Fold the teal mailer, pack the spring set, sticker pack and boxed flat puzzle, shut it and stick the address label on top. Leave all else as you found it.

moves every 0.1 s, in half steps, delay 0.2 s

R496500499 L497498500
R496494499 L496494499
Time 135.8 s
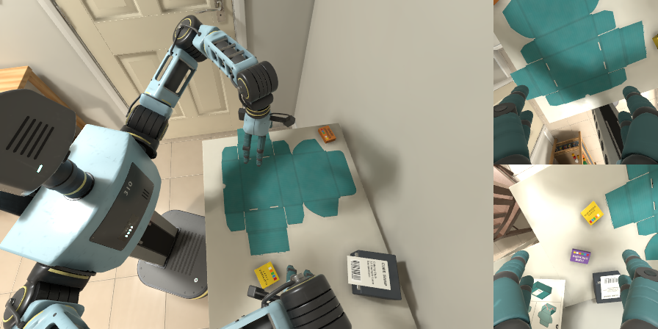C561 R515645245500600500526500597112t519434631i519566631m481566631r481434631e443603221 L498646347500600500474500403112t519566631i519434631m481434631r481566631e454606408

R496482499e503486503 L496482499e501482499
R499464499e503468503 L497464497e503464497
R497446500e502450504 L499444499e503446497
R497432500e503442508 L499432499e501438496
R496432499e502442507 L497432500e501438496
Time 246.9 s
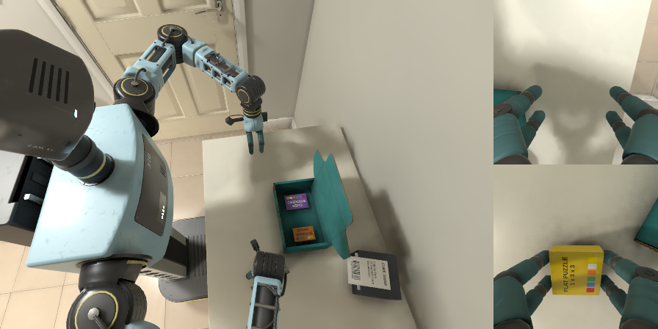C561 R503705264500600500589500545057t518464631i519538631m481537631r481463631e484622196 L494686376502599486486514598083t518550631i519451631m481451631r481549631e431622427

R555424587500518500500
R576460618499524501500m500487498
R585482632500528500500
R586492636500528500500
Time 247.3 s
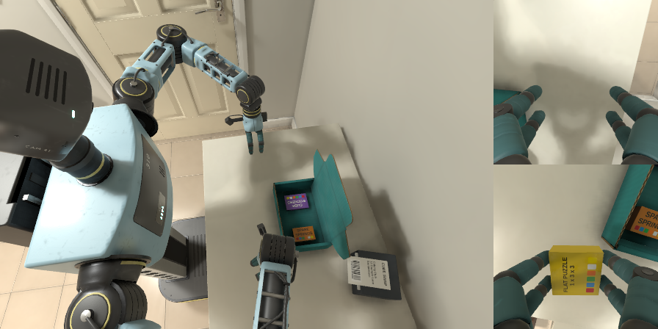C561 R509689273500600500592500539054t518465631i519536631m481535631r481464631e488615199 L494686376502599486486514598083t518550631i519451631m481451631r481549631e431622427

R585496637501528499500
R584498636501528499500e543510647
R579498629503528497500e529508642
R558498593503520497500
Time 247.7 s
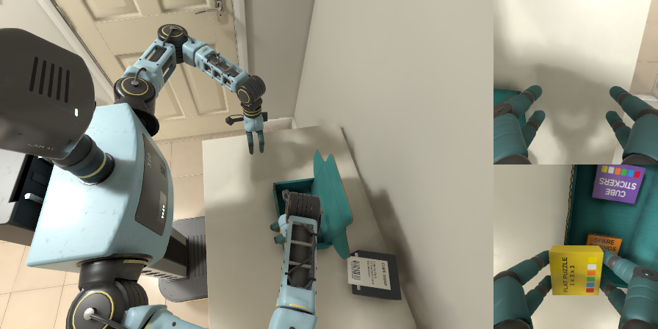C561 R523687295499600499597502524054t518465631i519536631m481535631r481464631e500616221 L494686376502599486486514598083t518550631i519451631m481451631r481549631e431622427

R531498551
hold
hold
hold
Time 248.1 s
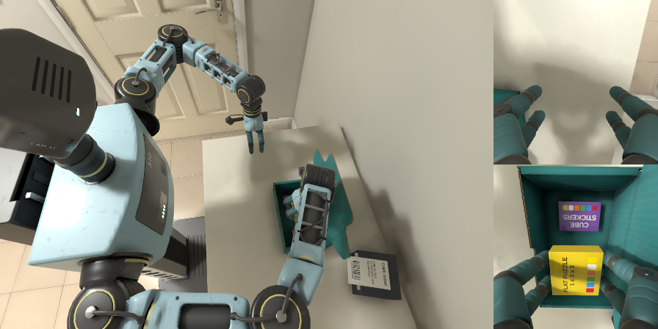C561 R532687310499600500599501514054t518465631i519536631m481535631r481464631e504617240 L494687377502599486486514598083t518550631i519451631m481451631r481549631e431622427

hold
R501528499
R501556499
R500586497
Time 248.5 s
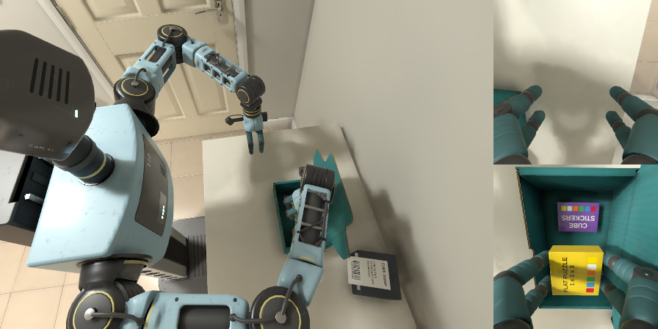C561 R532687310500600500599500514054t518465631i519536631m481535631r481464631e504617240 L494686376502599486486514598083t518550631i519451631m481451631r481549631e431622427

R500594497
R497586497
R499568499
R499550499
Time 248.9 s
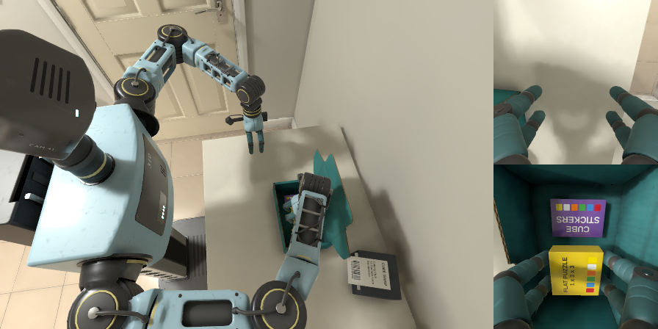C561 R533700310499600500599501513054t518465631i519536631m481535631r481464631e503623242 L494686376502599486486514598083t518550631i519451631m481451631r481549631e431622427

R497538497
R498524496
R497512497
hold
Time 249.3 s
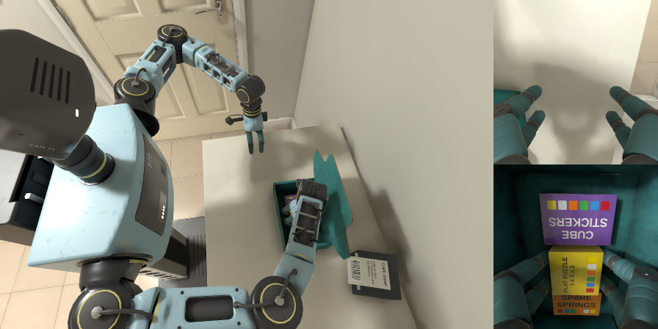C561 R533709310499600500599501513054t518465631i519536631m481535631r481464631e502629244 L494686376502599486486514598083t518550631i519451631m481451631r481549631e431622427

hold
R499498499t500506500i500490499m500490499r500510499 L522478494490486505500t500494500i500506500m500506500r500494500
R499488499t500502500i500497500m500497500r500503500e503486503 L548458490479470511500t500487500i500512500m500512500r500488500
R499446499t500499500i500501500m500501500r500499500 L569442485471458514500t500488500i500512500m500512500r500488500
R500398497t500497500i500503500m500503500r500497500 L575438485468456517500t500488500i500512500m500511500r500488500
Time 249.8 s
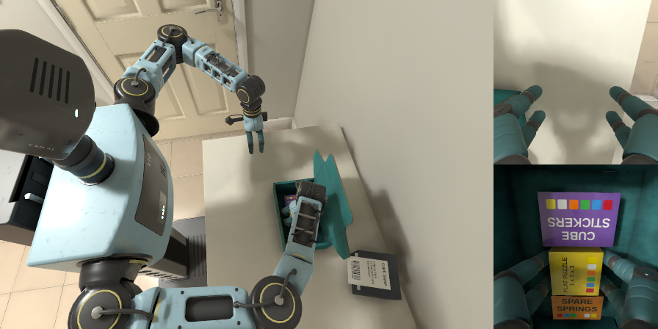C561 R532710310500600500599500514055t518465631i519536631m481535631r481464631e502629244 L495686376502599485484515598080t518548631i519452631m481452631r481548631e431622427

R500362492501494499500t500495500i500505500m500505500r500495500 L576436483467454515500t500488500i500512500m500512500r500488500
R499352480503484497500t500491500i500508500m500509500r500492500 L573436484467454515500t500488500i500512500m500512500r500488500
R503380448508454494500t500494500i500505500m500506500r500494500e496444422 L573436484468454514500t500499500i500504500m500505500r500496500
R506414415515424490500r500497500e484458386 L573436484467454515500t500496499i500507499m500507499r500493499
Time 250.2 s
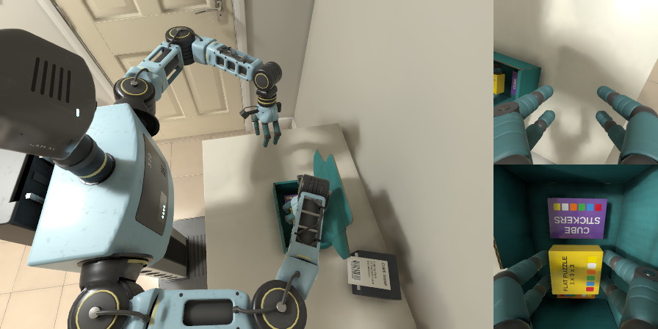C561 R533698310500600501599500514061t518462631i519539631m481538631r481461631e503622241 L507677374498595469460528587049t518532631i519466631m481466631r481534631e439622425

R509444388519400485500 L574438482468454517500t500496500i500505500m500505500r500495500
R510458378521390484500 L574438479467454518500t500497499i500504499m500504499r500496499
R510462375521388484500 L570442475465454520500t500494499i500508498m500509498r500491498
R509462377521386484500 L564446472463456522500t500499500i500502500m500503500r500497500
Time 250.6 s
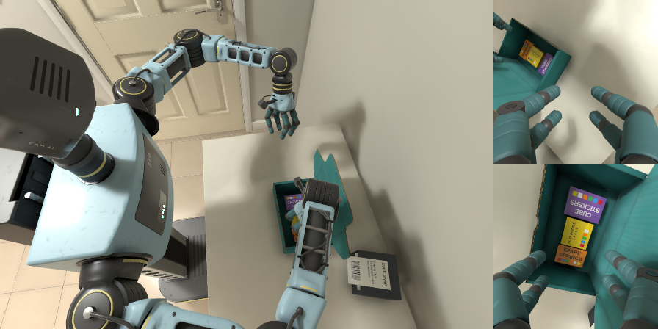C561 R534681299504600508588492546072t518456631i519544631m481544631r481456631e501615225 L519666372500587451436538567034t518525631i519475631m481475631r481525631e446623422

R510464378522386482500e433500393 L558454467461458527500t500496500i500506499m500506499r500494499
R513466384521386481500 L551460463461460530500t500502501i500498501m500497501r500503501
R518468402520388475500 L545466458459464532500
R523470423520390467500 L540472455459466532500
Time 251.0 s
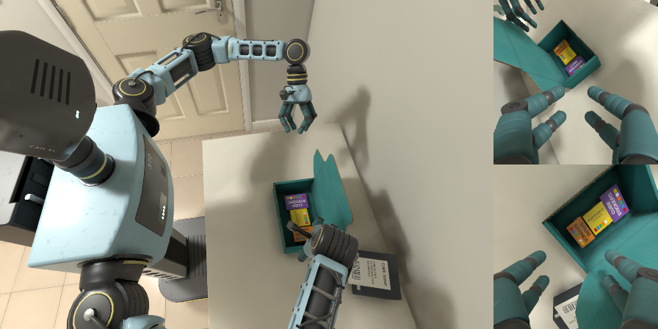C561 R536675280504597523543477587072t518456631i519544631m481544631r481456631e491615203 L530657367504576435417539541026t518522630i519479630m481480630r481520630e454624418

R530472451521394460500 L535476454457468534500
R533474471521396454500 L532478451456470535500e525516477
R536476488522398450500 L531480449456470535500
R537478496524398445500 L529480448456472535500
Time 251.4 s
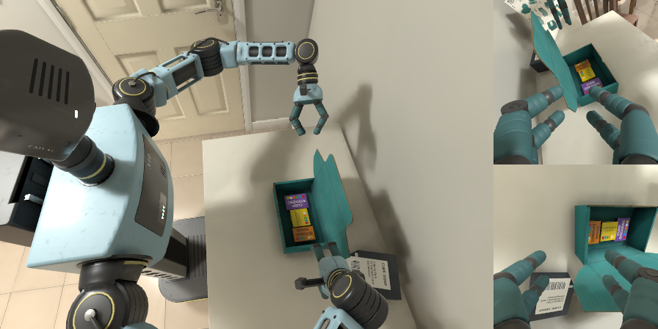C561 R539671267500594535488465593072t518456631i519544631m481544631r481456631e483616194 L537652360505562422406530518029t518523631i519478631m481478631r481522631e459626414

R541478503524400443500e510510510 L527484445461474532500
R543480507525402441500 L525492441466478528500
R543482513525402441500 L519500441477484519500
R540488519525406444500 L512508446485490510500
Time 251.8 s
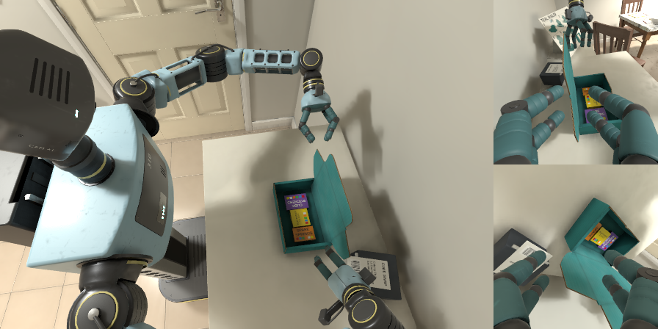C561 R546666265502587550425468558072t518456631i519544631m481544631r481456631e482618193 L543648351509540409401510495030t518523631i519477631m481477631r481523631e462629411

R531510532521422454500 L507510449
R521534545516444466500 L503514450
R509552555 L503514450
R500558555504486490500 L503514453e515502481
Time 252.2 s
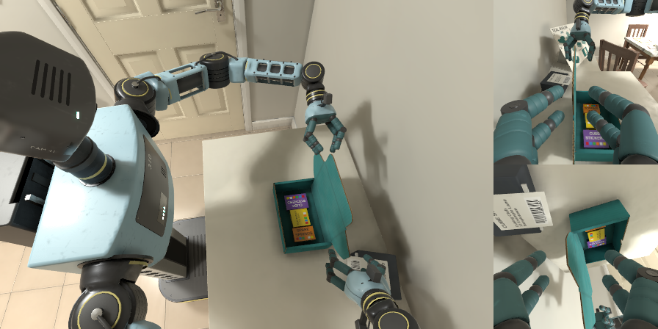C561 R553664268497579561401491507072t518456631i519544631m481544631r481456631e487621198 L547649341512531406401500487030t518523631i519477631m481477631r481523631e464633408

R496544540501496496500 L502508466
hold
hold
hold
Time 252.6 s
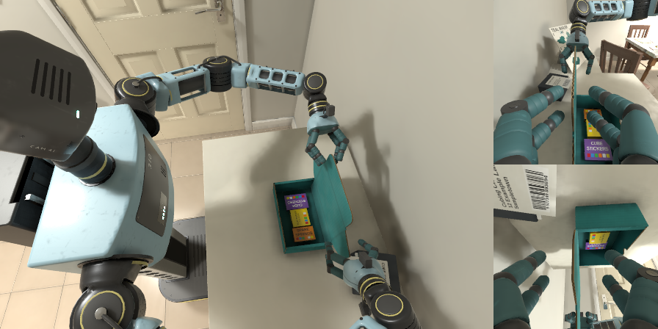C561 R554673277495577564400499493072t518456631i519544631m481544631r481456631e490626203 L548651334512531406401500487030t518523631i519477631m481477631r481523631e466634405

hold
hold
R496498499500502500500t500505500i500495500m500496500r500504500 L500500500501502499500t500495500i500504500m500505500r500495500
R494498497500504503500 L503500500
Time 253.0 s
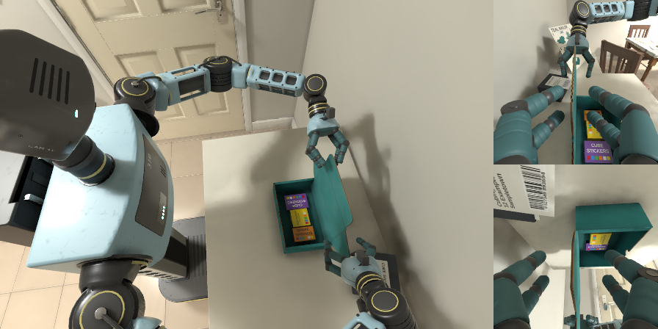C561 R554674278496577564400500494072t518456631i519544631m481544631r481456631e490626204 L548651333512531406401500487030t518523631i519477631m481477631r481523631e466634405

Rt500505500i500495500m500496500r500505500 L501498499501504499500t500495500i500504500m500505500r500495500
Rt500505500i500495500m500496500r500505500 Lt500495500i500504500m500505500r500495500
Rt500505500i500495500m500496500r500505500 L497498500t500495500i500504500m500505500r500495500
Rt500505500i500495500m500496500r500505500 Lt500495500i500504500m500505500r500495500
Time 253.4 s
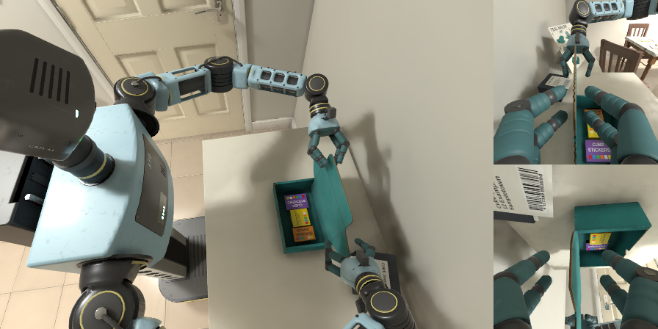C561 R554674277496576564400499495062t518461631i519539631m481540631r481460631e490626203 L548651333511531406401500488020t518518631i519481631m481482631r481518631e467634404

Rt500505500i500495500m500495500r500505500 Lt500495500i500504500m500505500r500495500
Rt500505500i500495500m500495500r500505500 Lt500495500i500504500m500505500r500495500
Rt500505500i500495500m500495500r500505500 Lt500495500i500504500m500505500r500495500
Rt500505500i500495500m500495500r500505500 Lt500495500i500504500m500505500r500495500
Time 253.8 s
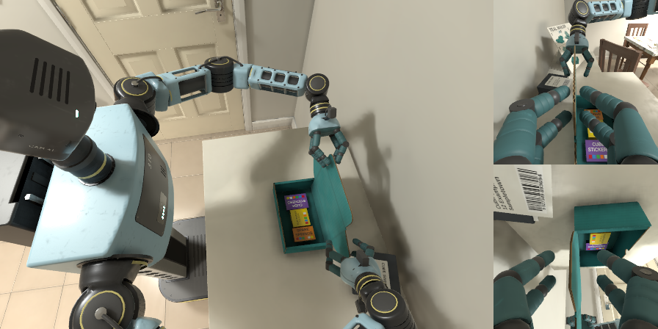C561 R554674277496576564400498495050t518467631i519533631m481535631r481466631e490626203 L548651333511531406401501489009t518512631i519486631m481488631r481512631e467634404

Rt500505500i500495500m500495500r500505500 Lt500495500i500504500m500505500r500495500
Rt500505500i500495500m500494500r500505500 Lt500499500i500504500m500501500r500495500
Rt500505500i500495500m500494500r500506500 Lt500499499i500500501m500502499r500499499
Rt500505500i500495500m500494500r500506500 Lt500491495i500512494m500515493r500487493
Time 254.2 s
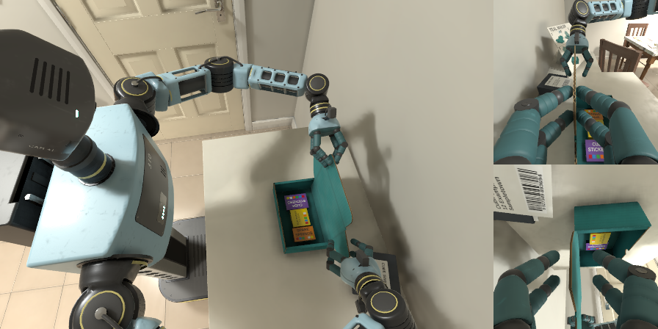C561 R554674277496576564400498495038t518474631i519528631m481530632r481471631e490626203 L548651333511531406401501489001t518507632i519490631m481491632r481508631e467634404

Rt500505500i500495500m500494500r500506500 Lt500483491i500524486m500527485r500475485
Rt500505500i500495500m500494500r500506500 Lt500478487i500532479m500534477r500468478
Rt500505500i500495500m500494500r500506500
Rt500505500i500495500m500494500r500506500 L496498499500500497500
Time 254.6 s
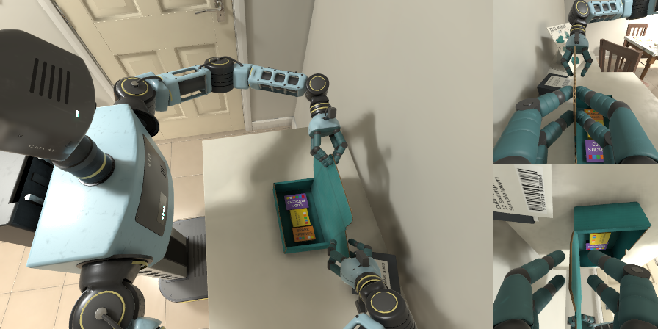C561 R554674277496576564400498495026t518480631i519522631m481523632r481478631e490626203 L548651333511531406401501489000t518505630i519492630m481493631r481506631e467634404

R494498500500502497500t500505500i500495500m500494500r500506500 L490500499501500484500i500530480
R493498499500504494500t500505500i500495500m500494500r500506500 L480500498502500466500
R490498499501504493500t500505500i500495500m500494500r500506500 L470502497505500445500
R490500499501502493500t500505500i500495500m500494500r500506500 L462504497508500428500
